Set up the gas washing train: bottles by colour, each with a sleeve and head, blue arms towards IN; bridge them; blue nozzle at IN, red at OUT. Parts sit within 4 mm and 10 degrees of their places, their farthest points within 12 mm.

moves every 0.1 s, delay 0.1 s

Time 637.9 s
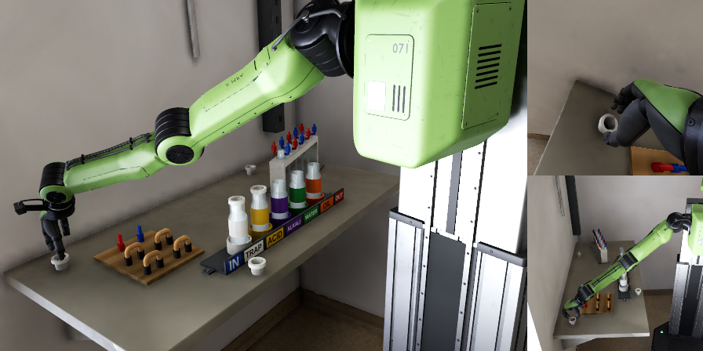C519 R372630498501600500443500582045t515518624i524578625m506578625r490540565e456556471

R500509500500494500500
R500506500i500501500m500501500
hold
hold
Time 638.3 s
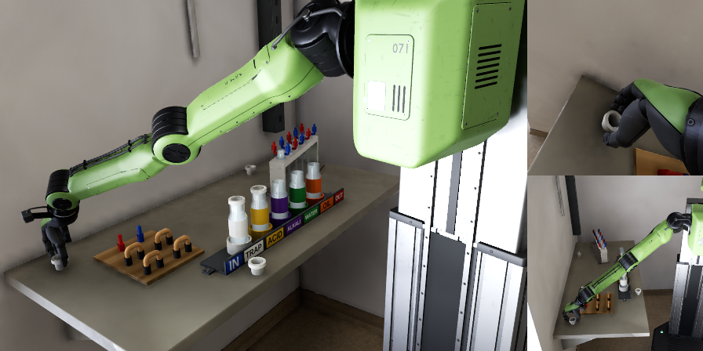C519 R372634498501600500436501577047t515516624i524578625m506578625r490540566e455555470

R500500499500500500500t500504500i500496500m500496500
Rt500512500i500488500m500488500
R500500500m500488500
Rt500503500i500499500m500499500
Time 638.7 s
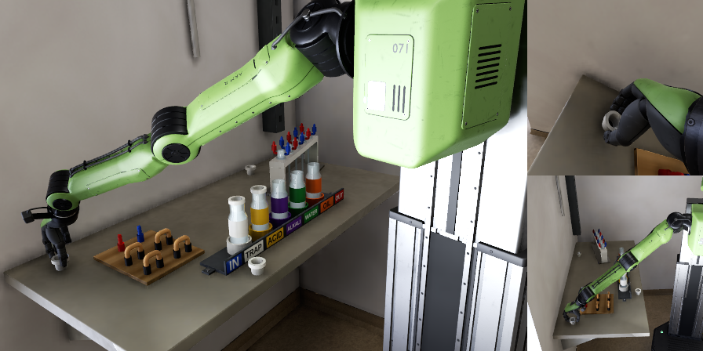C519 R372634498501600500436501577034t515521624i524570626m506571626r490540566e455555469

Rt501511498i499499499m500498498r500500498
Rt502520495i499495498m500494496r500500497
Rt502521494i499491497m500490496
Rt501521494i499488497m500487496r500500497
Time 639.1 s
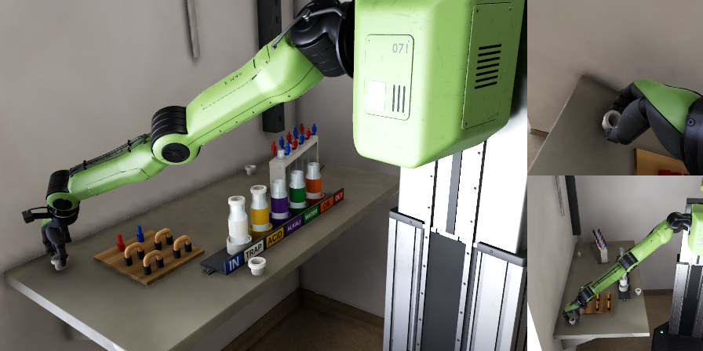C519 R372634498501600500436501577033t516524624i524572625m506572625r490540564e455555469

Rr500500497
hold
Rr500500497
R500498500500501500500
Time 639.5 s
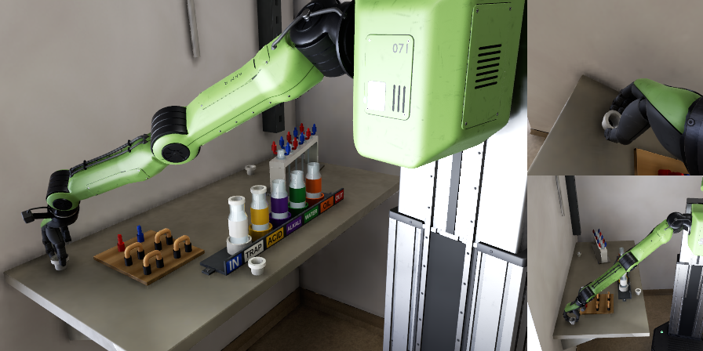C519 R372634498501600500436501577032t516524624i524571625m506572625r490540560e455555469

R500488500501506500500
R501477498501512501500i498489498m500489497r500501497
R505472489500515501500
R509472478500515500500
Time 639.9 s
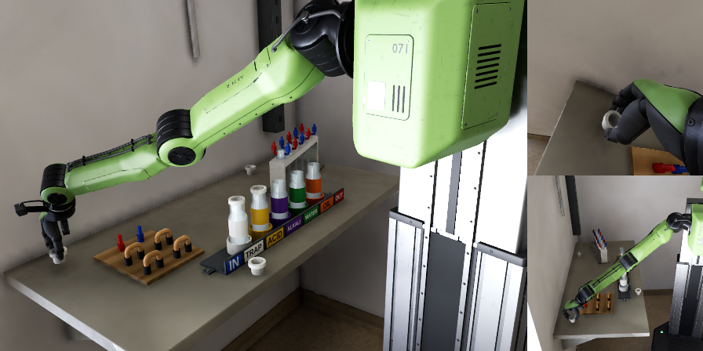C519 R372628498500600500445499584032t516524624i524571625m506572625r490541557e457557472

R514475465500512499500r500501499
R519479455500507500500
R521481450500501500500
R522482450500495499500
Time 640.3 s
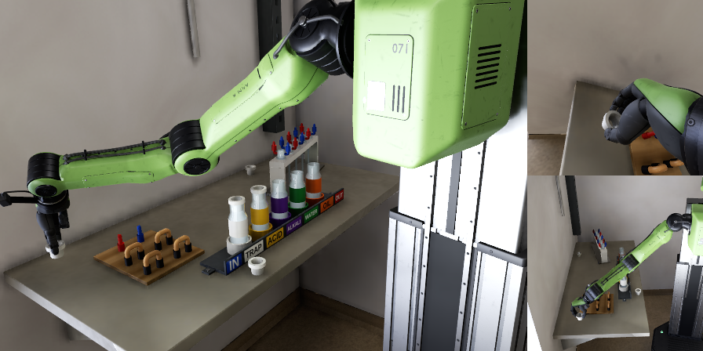C519 R379618483499600501458499591032t516524624i524571625m506572625r490542556e463563475

R523483451500490499500
R525485451500487499500
R526485453500484499500
R527486455500481499500
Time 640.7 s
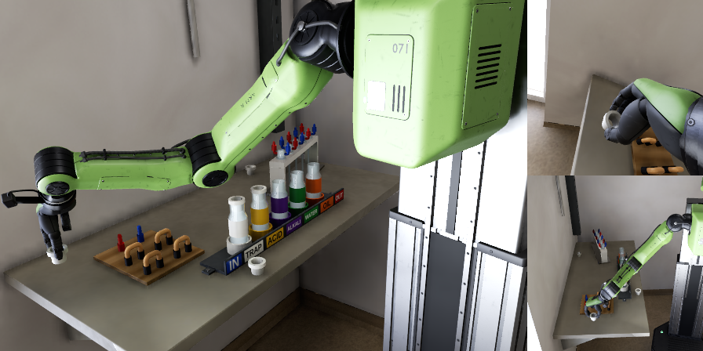C519 R390610463499600500445499584032t516524624i524571625m506572625r490542556e470570476

R527488458500480499500
R526489461500480500500
R526491463500480500500
R526492466500480499500
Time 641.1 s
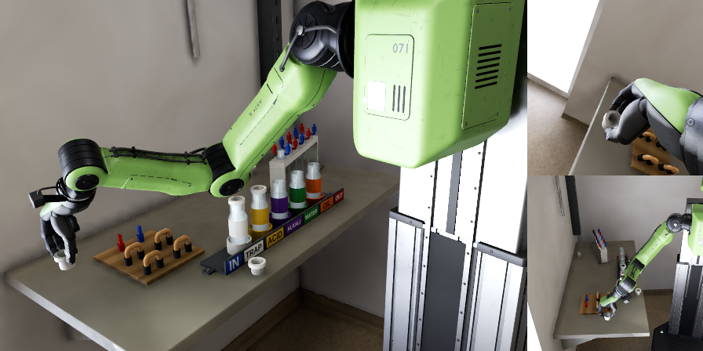C519 R403604446499600500421499562032t516524624i524571625m506572625r490542556e478577477

R525492467500480499500
R525491468500480500500
R525491469500481500500
R524492469500481500500
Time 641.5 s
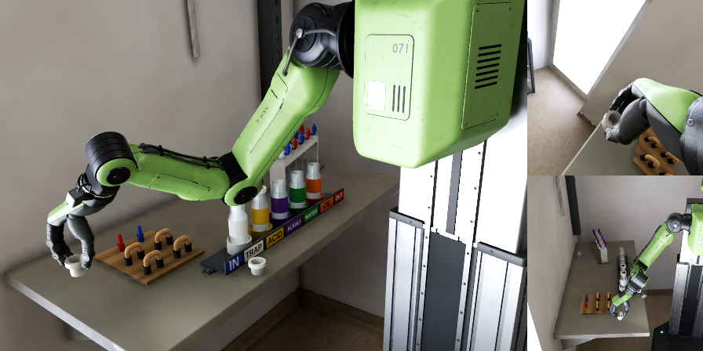C519 R414601433499600500407499537032t516524624i524571625m506572625r490542556e484581475

R524492469500481500500
R524492470500481500500
R525492470500481500500
R524492470500481500500
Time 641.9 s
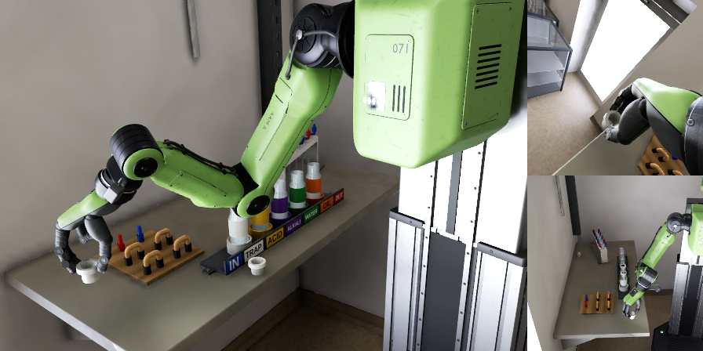C519 R424598423499600500401499513032t516524624i524571625m506572625r490542556e488585471

R521493474500484500500
R516494480500488500500
R509497488500493499500
hold
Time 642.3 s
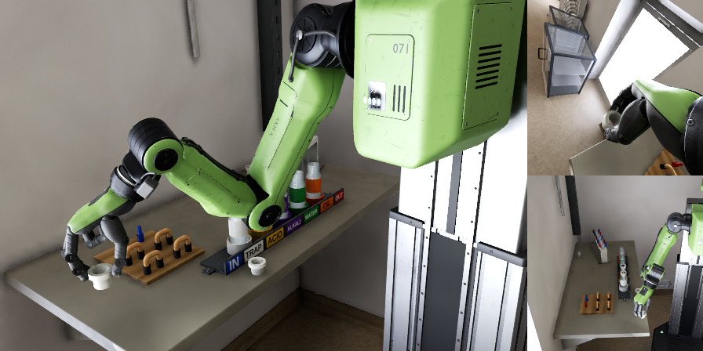C519 R432595414499600500400499492032t516524624i524571625m506572625r490542556e493589464

hold
R500500500
B500500502
B500500511
B500500528
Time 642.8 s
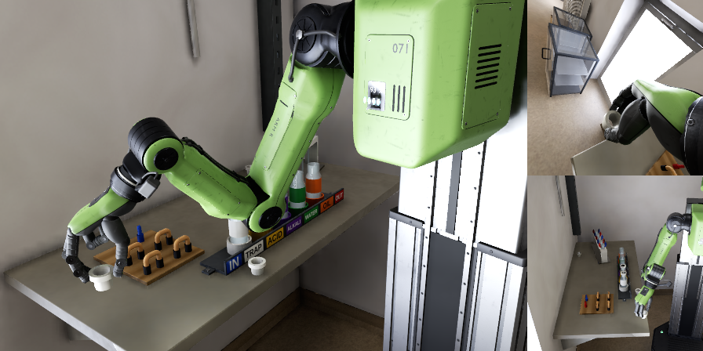C519 R432595413500600500400500491032t516524624i524571625m506572625r490542556e493589463

R500500499 B500500546
R500500498 B500500558
B500500561
Rt500521494i499489498r500501500 B500500556
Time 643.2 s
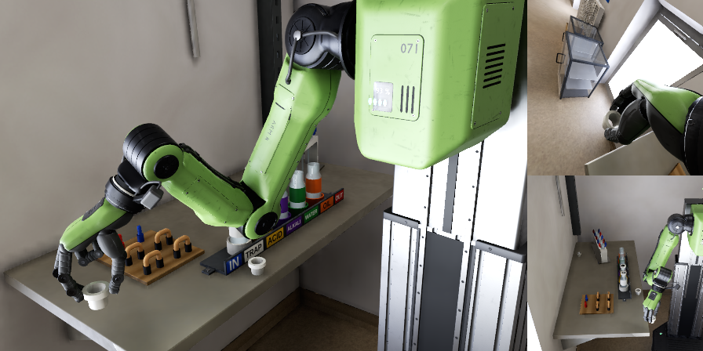C519 R436595394500600500403500477032t516524624i524571625m506572625r490542556e489589451

B500500544
B500500527
B498500509
R500500501 B493500499
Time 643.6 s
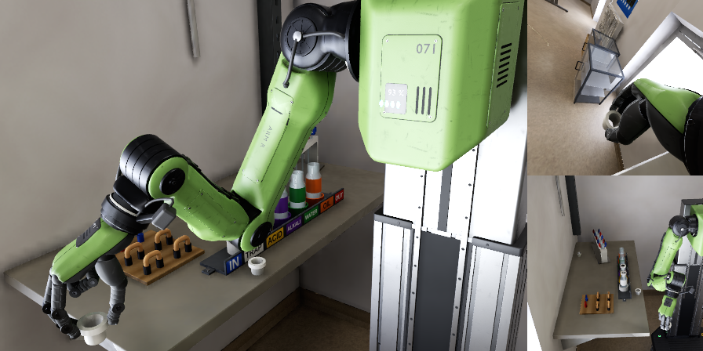C519 R440595380500600500406500467032t515524624i524571625m507572625r490543556e487589444

B485500498
B476500499
R502498502 B467500500
B459500500
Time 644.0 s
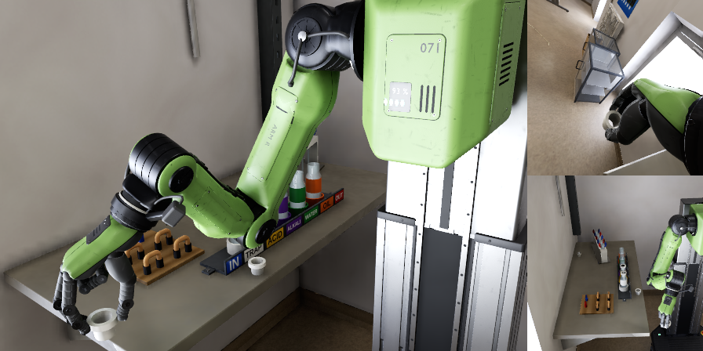C519 R443595385500600500406500467032t514524624i524571625m507572625r490543556e490589448

B452500500
B445500500
B439500500
B435500500
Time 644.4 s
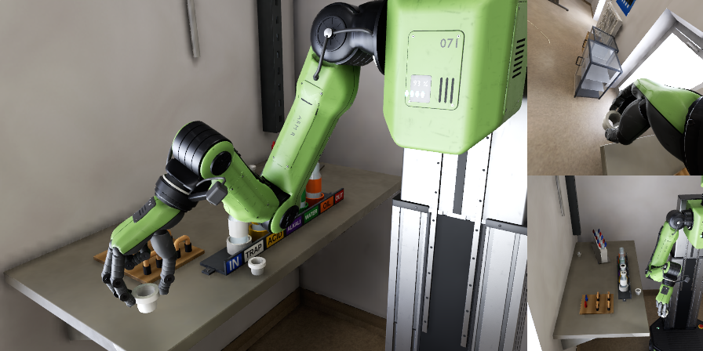C519 R455595400500600500406500467032t514524624i524571625m507572625r490543556e502589464

Rt503521494m499488496 B432500500
B429500500
B428500500
B428500500
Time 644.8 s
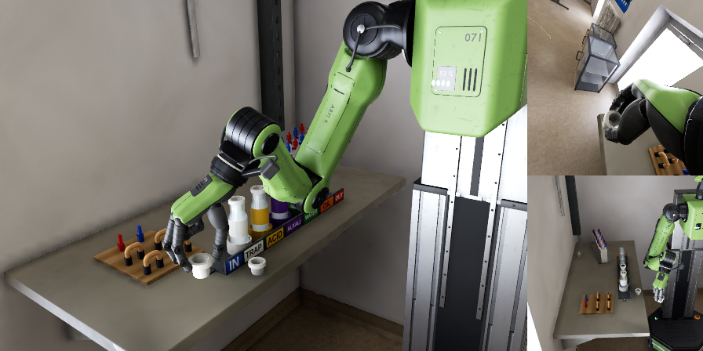C519 R475595426500600500406500467032t515524624i524571625m506572625r490543556e525589492

B428500501
B429500501
B432500500
B437500500
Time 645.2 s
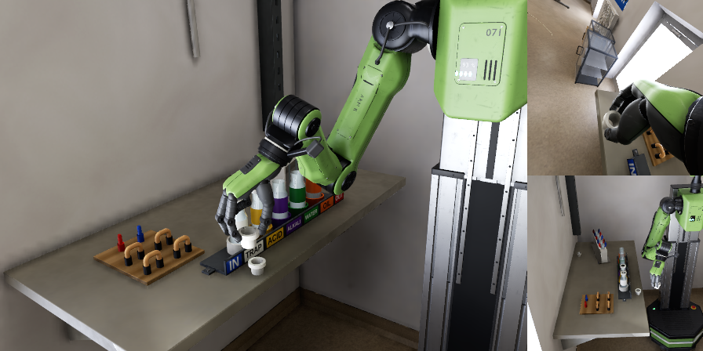C519 R492595447500600500406500467032t516524624i524571625m506572625r490543556e539589510

B442500500
B448500500
B454500500
B462500500
